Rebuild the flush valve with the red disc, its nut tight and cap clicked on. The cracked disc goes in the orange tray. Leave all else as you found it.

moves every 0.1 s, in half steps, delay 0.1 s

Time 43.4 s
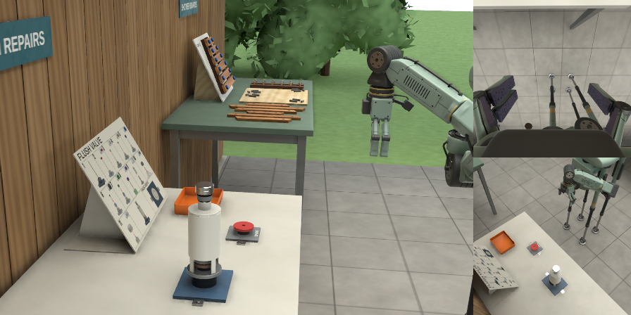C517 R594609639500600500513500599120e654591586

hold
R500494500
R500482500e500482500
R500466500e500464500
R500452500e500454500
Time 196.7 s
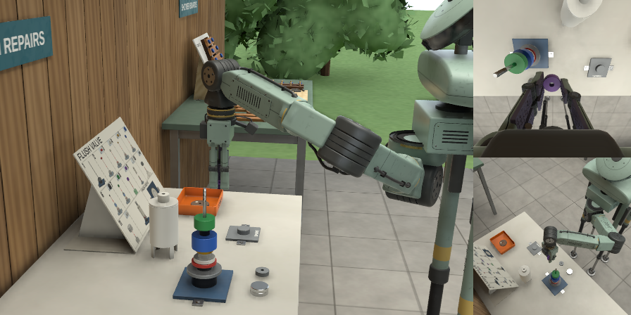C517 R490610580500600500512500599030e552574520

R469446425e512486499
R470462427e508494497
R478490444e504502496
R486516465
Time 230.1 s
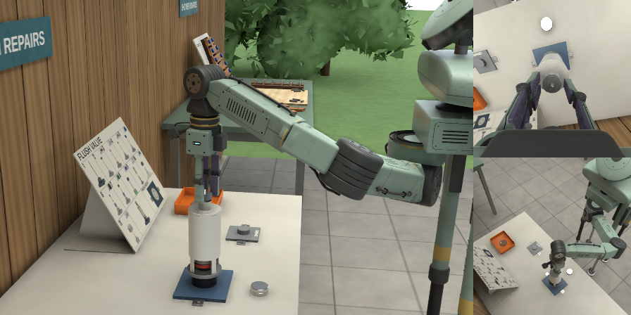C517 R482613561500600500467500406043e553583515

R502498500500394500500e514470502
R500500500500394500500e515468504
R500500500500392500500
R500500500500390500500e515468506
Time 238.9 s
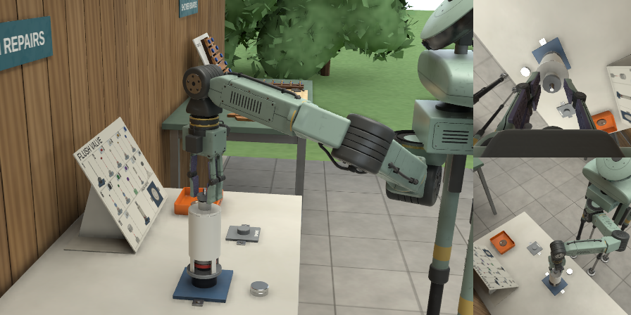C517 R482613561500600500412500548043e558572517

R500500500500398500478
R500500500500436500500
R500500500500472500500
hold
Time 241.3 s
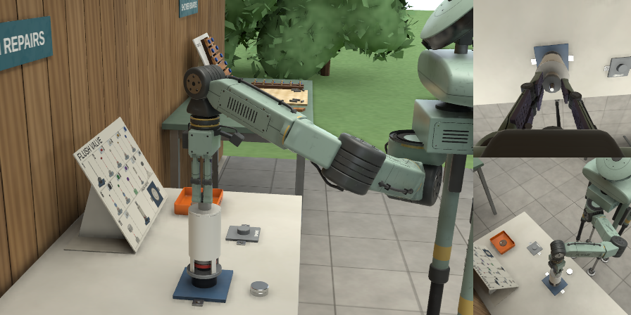C517 R482613561500600500524500597032e554580515

R500500500500538500500
R500500500500538500500
R500500500500538500500e500506498
R500500500500528500500
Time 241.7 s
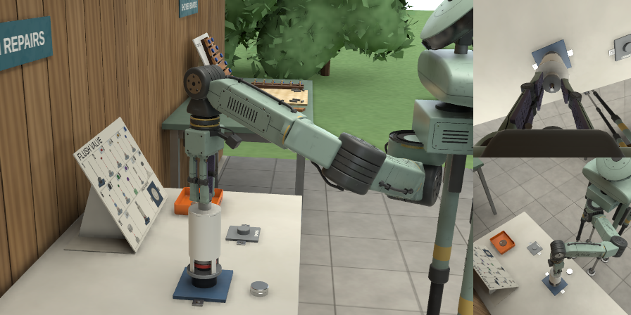C517 R482613561500600500550500587032e554581515

R500500500500520500500
R500500500500516500500
R500500500500516500500
R500500500500514500500e502496500
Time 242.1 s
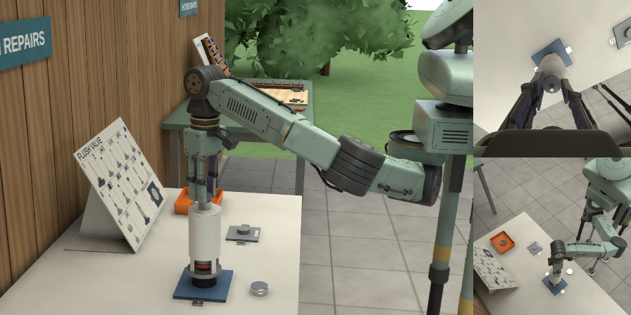C517 R482613562500600500563500578032e553582515

R500500500500514500500e506488501
R500500500500516500500e508486501
R500500500500516500500e506486501
R500500500500516500500
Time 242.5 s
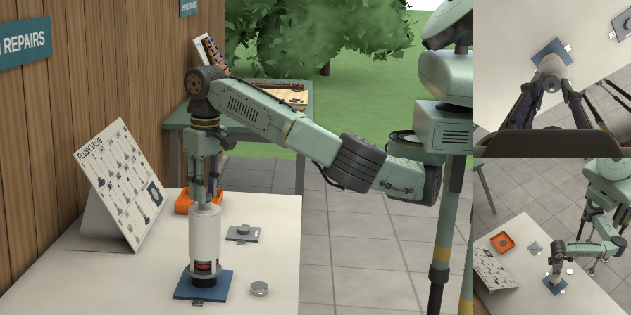C517 R482613561500600500570500571032e554580515

R500500500500514500500
R500500500500514500500
R500500500500518500500
R500500500500526500500
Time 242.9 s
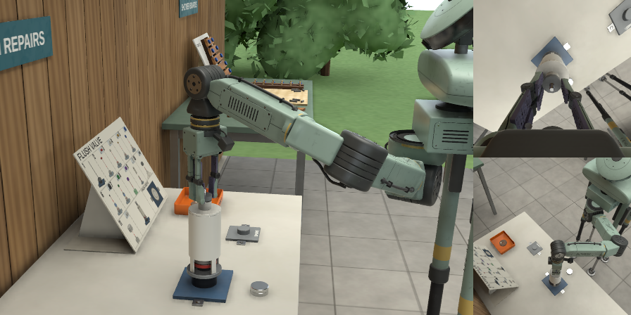C517 R482613561500600500576500564032e555580515

R498500502500534500500
R498500502500530500500e498504500
R500500502502520500500
R500500500500500500500
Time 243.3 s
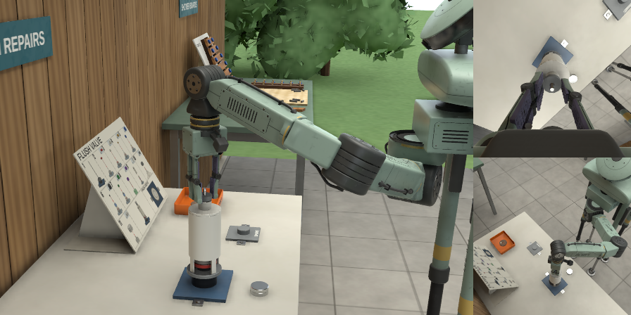C517 R482613561500600499587500549032e554581515

hold
hold
R500500500500496500500
hold
R500500500500496500516
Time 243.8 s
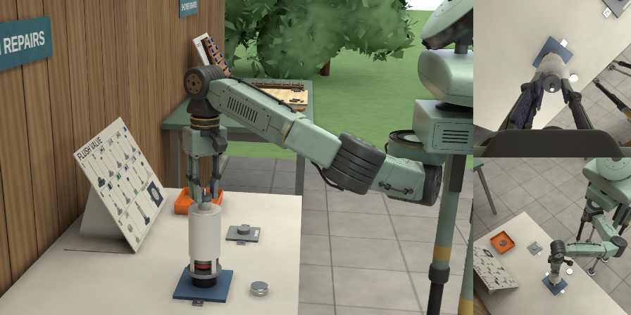C517 R482613561500600499588500548032e554581515

hold
R500500500500498500500
hold
hold
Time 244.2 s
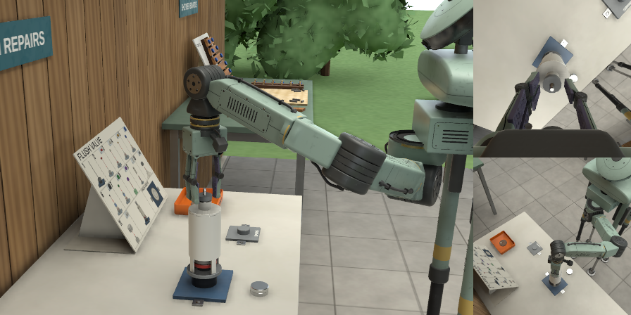C517 R482613561500600499587500549048e554581515

hold
R502480500500496500500
R508460499500490500500
R524450497500484500500
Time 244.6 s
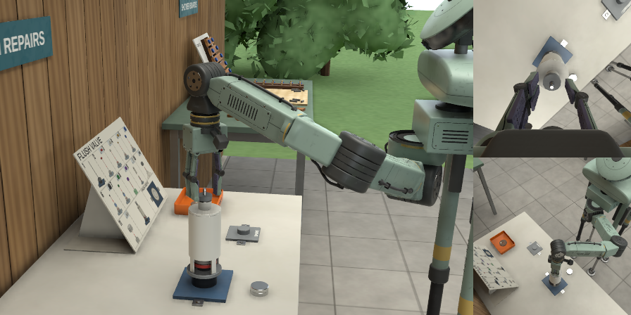C517 R482610561500600499586500551048e554580515

R542456493500480500512
R557486490500476500500e549484474
R569518486500472500500e560498463
R567544487500470500500e560514461
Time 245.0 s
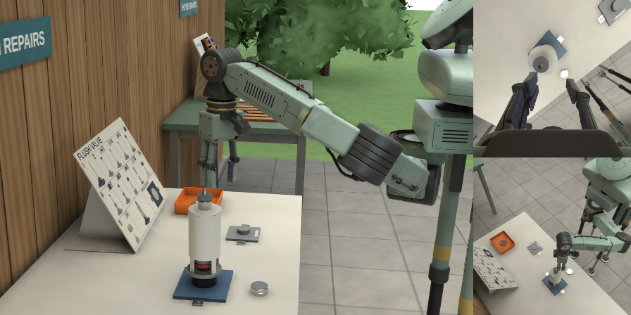C517 R492604560499600499576501565055e560576513

R559560489502468498500e556520464
R549570490502466498500
R541574491502466500500
R534574494500468500500
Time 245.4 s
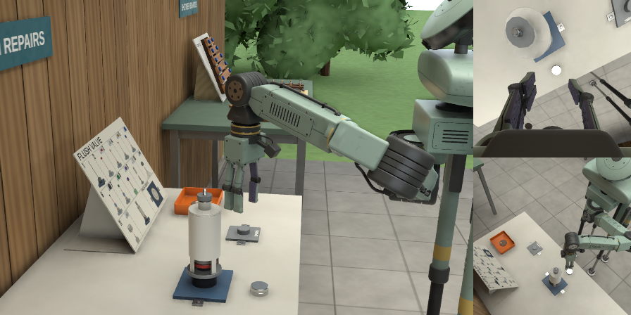C517 R505618557500600500558501581060e573579505

R530576495500468498500e532518482
R526580495502468498500
R522582496502468500500
R518588498500468500500
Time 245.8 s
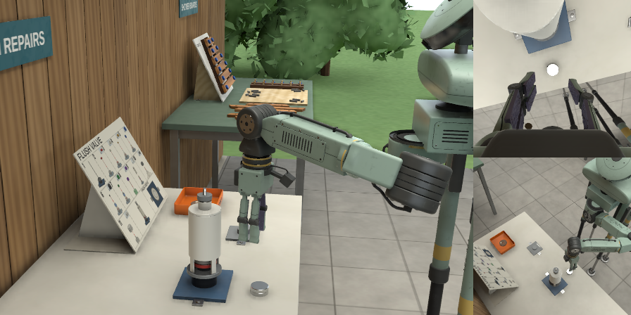C517 R511635556500600500536500593060e580585500

R514590498500470500500e513528489
R510584499500474500500e509524491
R506570499500480500500e503524494
R504552500500486500500e500522496
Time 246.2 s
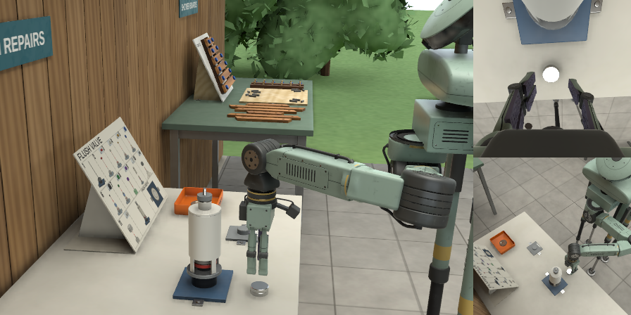C517 R514654556500600500516500599060e583591498

R502534500500492502500e504516496
R500518500
hold
hold
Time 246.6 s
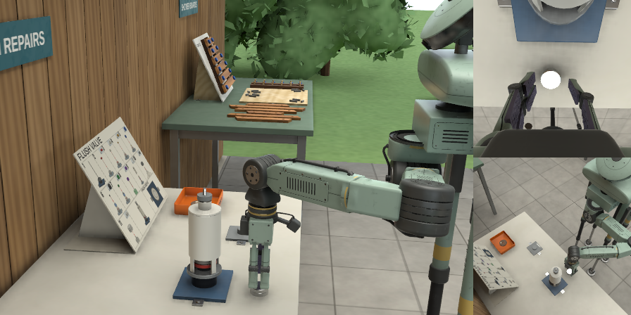C517 R514660556500600500511500599060e583595497

hold
R502514498
R502526496
R500526496500500498500
R500518498500502498470
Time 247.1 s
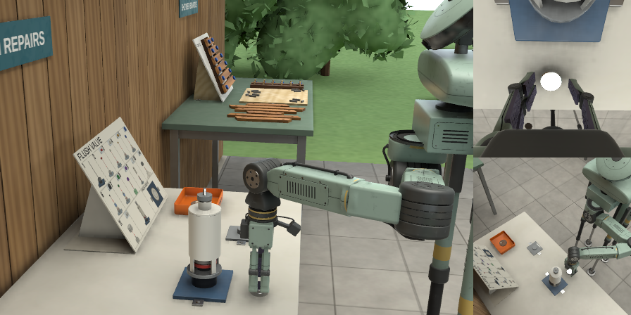C517 R514663555500600500511500599060e583597497

R502512500
R500506500
hold
hold
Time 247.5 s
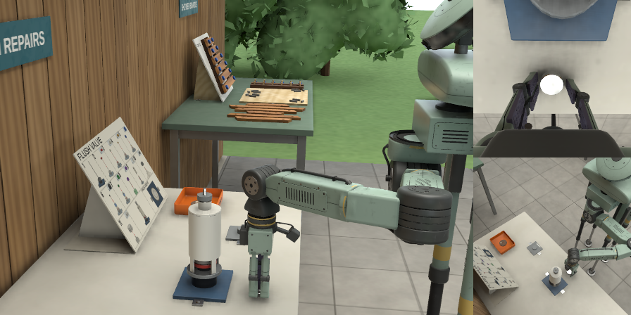C517 R514666555501600500512500599046e582598497

hold
hold
hold
R500478500
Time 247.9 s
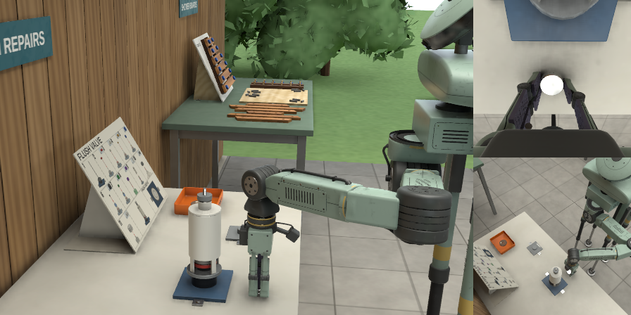C517 R514666555501600500512500599040e582598497

R500452500e504472504
R498424500e503458508
R494404501e503452510
R490396501e497452512
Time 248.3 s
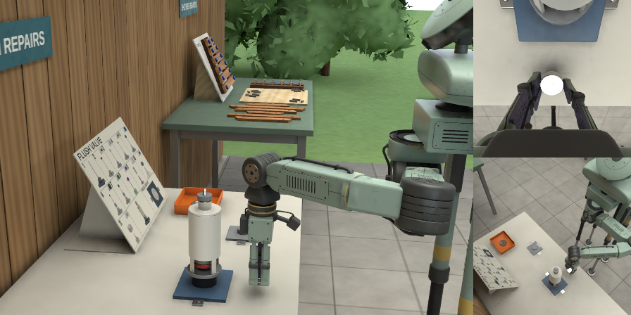C517 R514656555500600500511500599040e583593497

R486394504500500500500e494452515
R481396506e484452520
R472398505e476454523
R465400508e469454528
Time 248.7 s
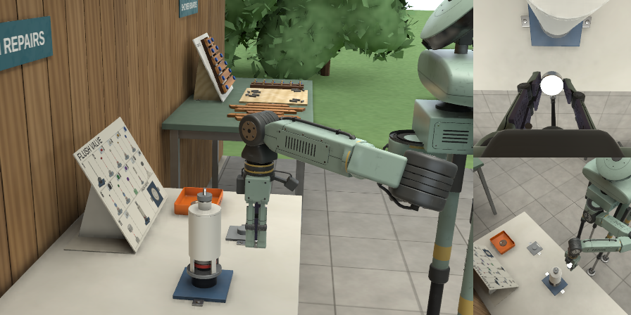C517 R511633556500600500511500599040e582582501

R457400509e461454532
R447408512e452458538
R437416513e445460544
R425432514e437468549
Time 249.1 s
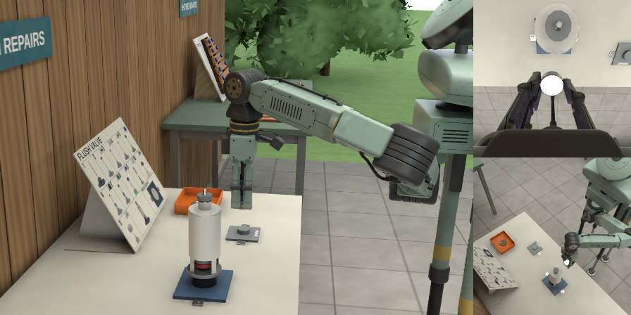C517 R502612558500600500511500599040e573573508

R417446517e432476554
R429478514e442490543
R447504510e459502527
R470520505
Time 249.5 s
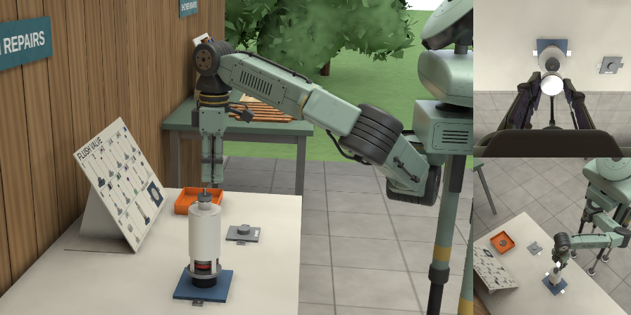C517 R486600561501600500511500599040e560568518

R490522501
R500516498
hold
hold
